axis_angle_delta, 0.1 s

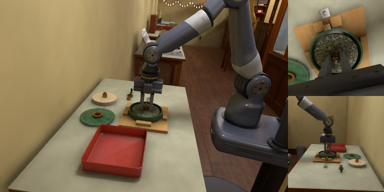R 459 161 53, 1 1 -100, -98 -21 -1, 23. Base. Camera 277 889 440, 24 -88 -41, -95 -29 8

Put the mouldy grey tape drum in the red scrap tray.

position: 0.0 0.0 -0.1; rotation: -0.85 0.50 0.14 0.2; gripper: 1.8
